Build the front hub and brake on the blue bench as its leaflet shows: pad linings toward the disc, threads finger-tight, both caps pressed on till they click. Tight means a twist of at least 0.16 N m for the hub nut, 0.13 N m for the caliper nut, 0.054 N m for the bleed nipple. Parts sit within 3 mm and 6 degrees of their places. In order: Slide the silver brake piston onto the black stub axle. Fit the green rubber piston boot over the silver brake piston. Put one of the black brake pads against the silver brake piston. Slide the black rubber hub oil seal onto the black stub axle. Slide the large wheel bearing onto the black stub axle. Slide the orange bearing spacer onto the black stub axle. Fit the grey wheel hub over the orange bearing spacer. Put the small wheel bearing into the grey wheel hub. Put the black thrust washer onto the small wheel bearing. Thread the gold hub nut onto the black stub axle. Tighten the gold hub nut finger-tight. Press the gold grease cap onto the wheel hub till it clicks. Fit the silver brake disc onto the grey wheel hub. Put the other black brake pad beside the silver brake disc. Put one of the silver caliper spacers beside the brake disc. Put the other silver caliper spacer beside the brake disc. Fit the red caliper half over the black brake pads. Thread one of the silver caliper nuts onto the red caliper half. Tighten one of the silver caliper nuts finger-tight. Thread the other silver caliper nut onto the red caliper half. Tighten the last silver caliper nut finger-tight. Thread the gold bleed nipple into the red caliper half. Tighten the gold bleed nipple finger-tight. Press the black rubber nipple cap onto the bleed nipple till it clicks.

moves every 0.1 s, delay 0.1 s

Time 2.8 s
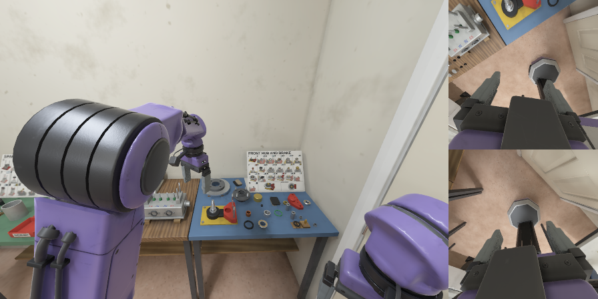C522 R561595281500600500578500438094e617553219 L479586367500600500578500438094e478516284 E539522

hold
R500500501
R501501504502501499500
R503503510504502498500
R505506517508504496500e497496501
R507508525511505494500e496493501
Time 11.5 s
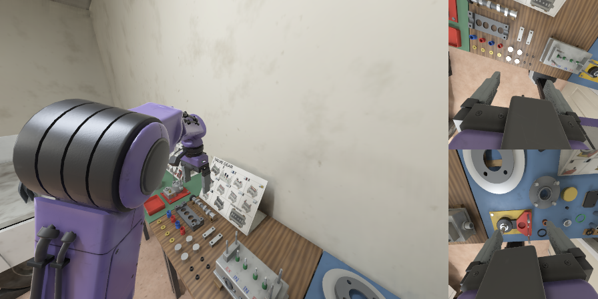C523 R607620274499600500578500438094e575517212 L479586367500600500578500438094e477516284 E539522

B499500520
B500500518
hold
hold
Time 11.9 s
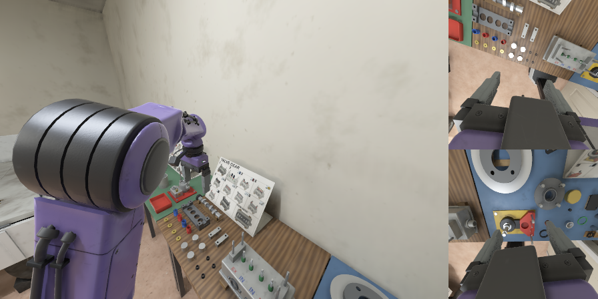C522 R607620274500600500578500438094e576517213 L479586367500600500578500438094e479516284 E539522

hold
L501499498
hold
hold
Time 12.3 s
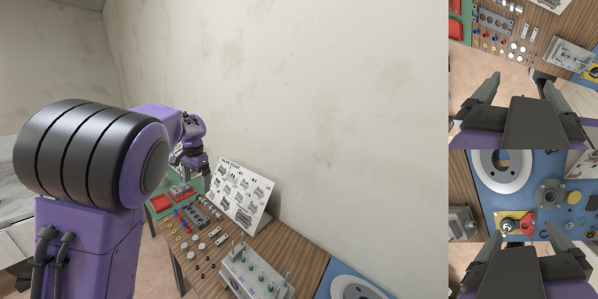C522 R607620275500600500578500438094e576517213 L479585367500600500578500438094e478516285 E539522

R500500501
hold
hold
hold
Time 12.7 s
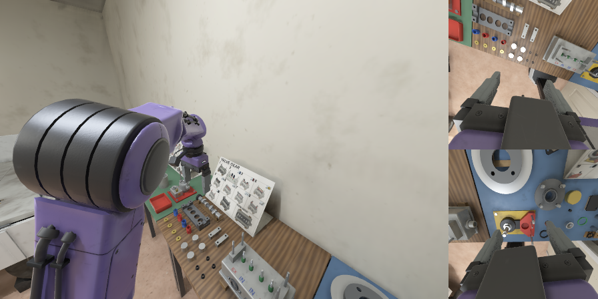C522 R607620275500600500578500438094e576517213 L479586367500600500578500438094e478516284 E539522

hold
hold
hold
E494503
E475510
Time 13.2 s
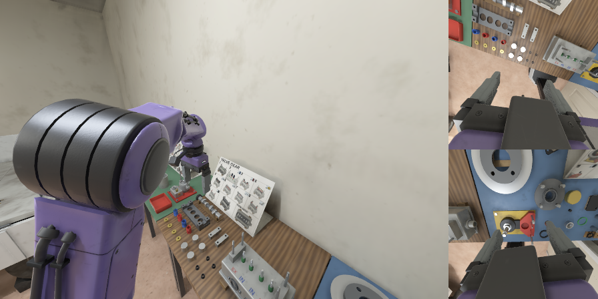C522 R607620275500600500578500438094e576517213 L479586367500600500578500438094e478516284 E539522

E446521
E413535
E382547
E357557
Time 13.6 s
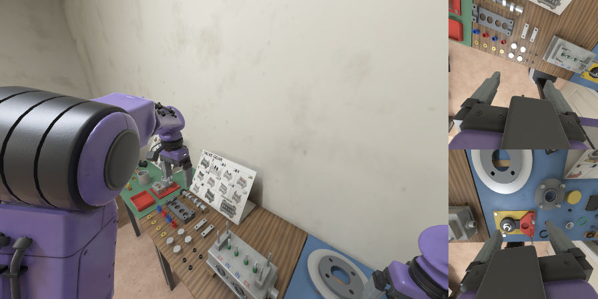C528 R594618296500600500590500457094e577516229 L449584358500600500590500457094e466514277 E526528

E341563
E334566
E337565
E349560
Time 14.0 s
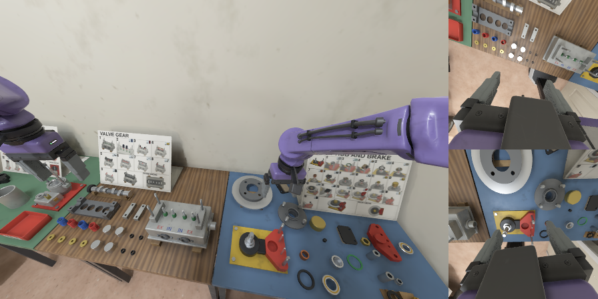C542 R535613338500600500598500520094e562510274 L382578300500600500598500519094e444508245 E489542

E371552
E401540
E436526
hold
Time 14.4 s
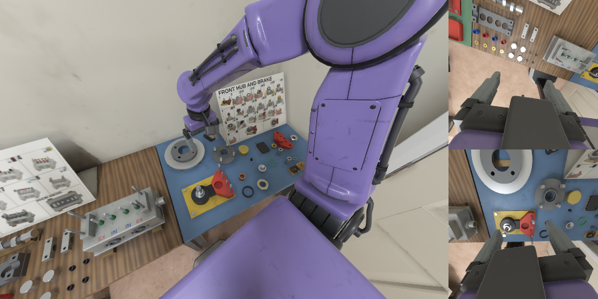C554 R477609340500600500575500566094e532506299 L364574231500600500575500566094e445504215 E459554

hold
hold
hold
hold
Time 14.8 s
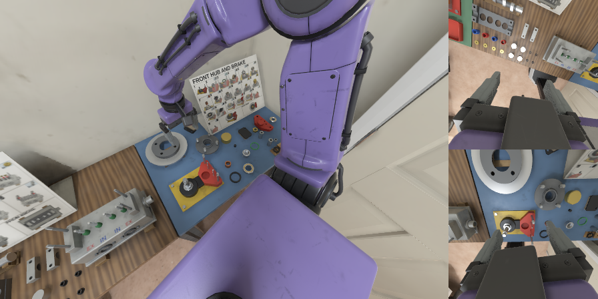C556 R468608338500600500569500572094e527506301 L364574220500600500570500572094e447504211 E454556

hold
R504496502
R510494504500501500500
R523502510500502500500
R535515515500503500500
R545528517500503500500
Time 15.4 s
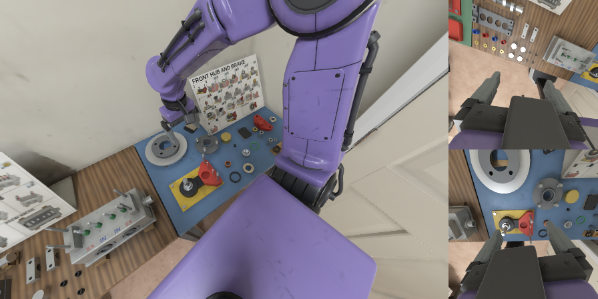C556 R473608340500600500570500571094e531505302 L364574220500600500570500572094e447504211 E454556

R550535517500504500500
R552537515500504500500
R553537512501504500500
R555536510501504499500
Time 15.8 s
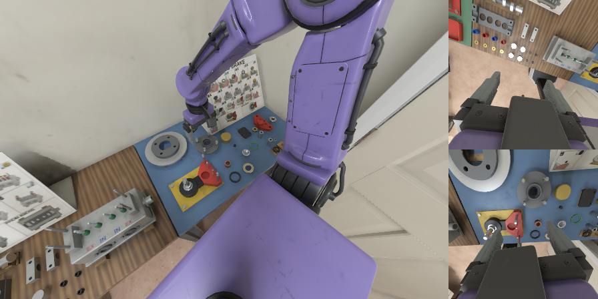C556 R489619346499600499573501568094e535506307 L364574220500600500570500572094e446504211 E454556

R555536508501504499460
R556536508500504499460
R556536508500504500471
R556536508500504500500
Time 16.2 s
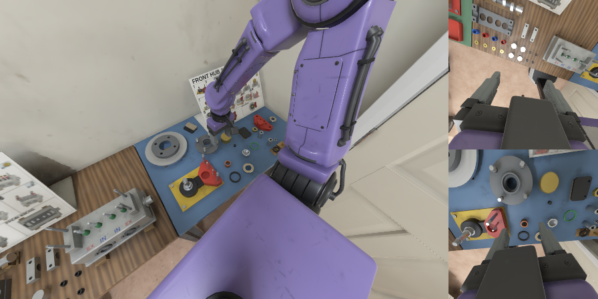C556 R507631349500600499576501565050e540508313 L364574220500600500570500572094e446504211 E454556

R555537508501504500500
R552536508501504499500
R548536508501504499500
R537530507
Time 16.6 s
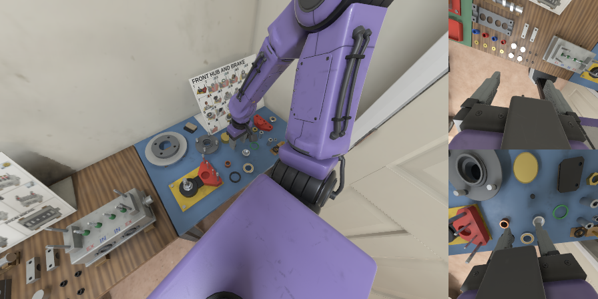C556 R524643351499600499579501561050e544513322 L364574220500600500570500572094e446504211 E454556

R526524505
R514515503
hold
hold
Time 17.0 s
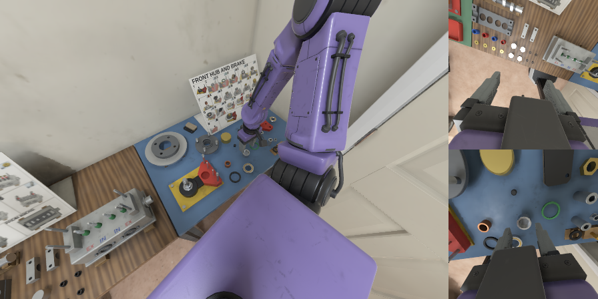C556 R533651353500600500580500560050e545517327 L364574220500600500570500572094e446504211 E454556

hold
hold
hold
R500507499
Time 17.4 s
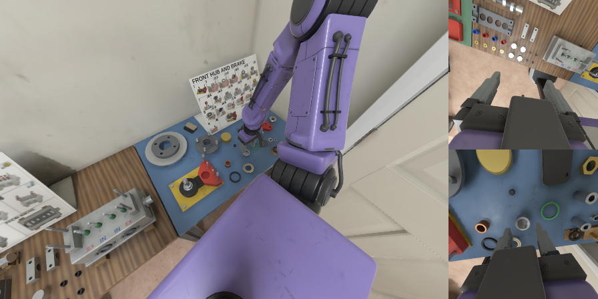C556 R533651353500600500580500560050e545517327 L364574220500600500570500572094e446504211 E454556

R499514498
R499521498
R499523499
R500520499
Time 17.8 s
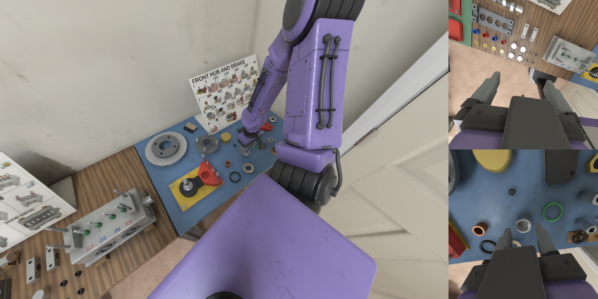C556 R533656353500600500580500560050e542521331 L364574220500600500570500572094e447504211 E454556

R500515499
R500509500
R500504500
hold
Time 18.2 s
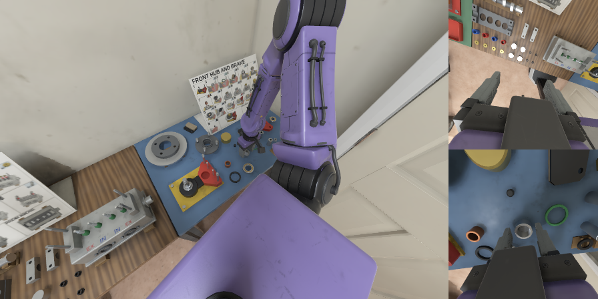C556 R533661352500600500580500560050e540524334 L364574220500600500570500572094e446504211 E454556

hold
R500500500500501500460
R500500500500501500460
R500500500500500500464
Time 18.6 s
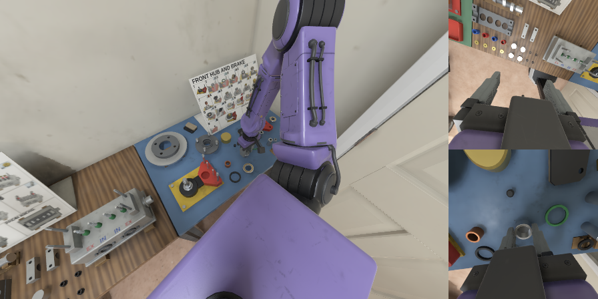C556 R533661352500600500581500559037e540524334 L364574220500600500570500572094e446504211 E454556

hold
R500498499
R498490498
R494479496
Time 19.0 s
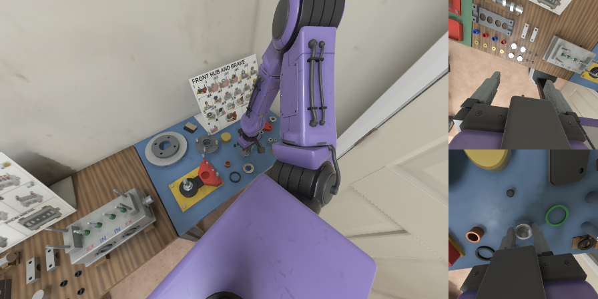C556 R533660352500600500580500560037e540523333 L364574220500600500570500572094e446504211 E454556

R481470488
R468465479
R457465471
R452468467
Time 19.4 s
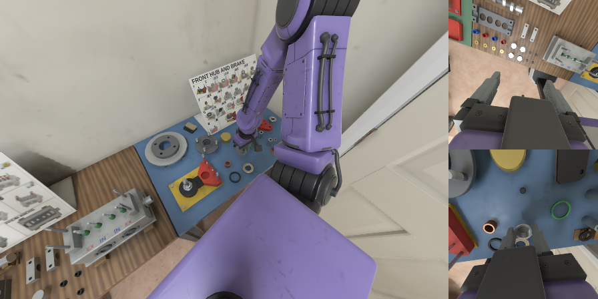C556 R524650347500600501580500560037e537515324 L364574220500600500570500572094e446504211 E454556

R449471466
R449472465
R448473465
R448474464e490488466
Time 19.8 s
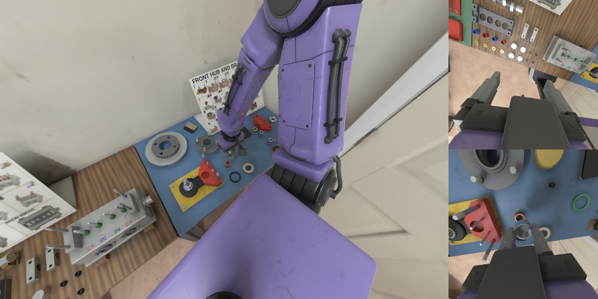C556 R508640336501600501580499560037e530508310 L364574220500600500570500572094e447504211 E454556

R446478463e488492471
R447485464e483496476
R452500468e473504486
R461516474e465511497
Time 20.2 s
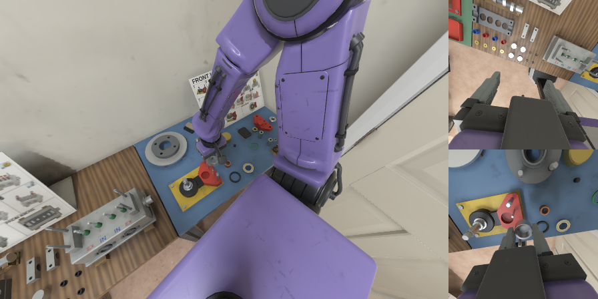C556 R491635324501600501580499560037e523506301 L364574220500600500570500572094e446504211 E454556

R475529483e464517508
R486534492e467520514
R495532497e473520515
R499527500e478517513
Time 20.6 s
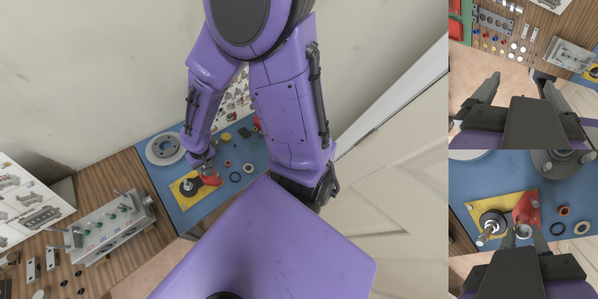C556 R484645320500600500580500560037e512512303 L364574220500600500570500572094e447504211 E454556

R500517500
hold
hold
R500500500
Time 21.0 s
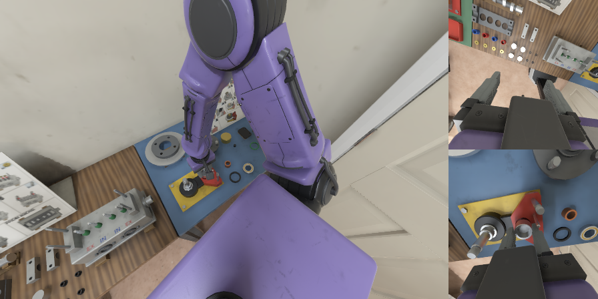C556 R484649320500600500580500560037e509515306 L364574220500600500570500572094e447504211 E454556

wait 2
R500500500
R500501499
R500503499
R500505499
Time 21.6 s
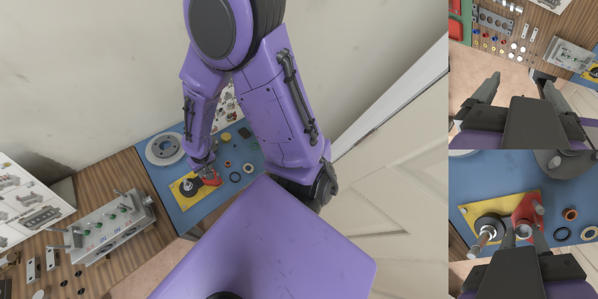C556 R484650320500600500580500560037e508515306 L364574220500600500570500572094e447504211 E454556

R500506500
R500507500
R501507500
R500506500
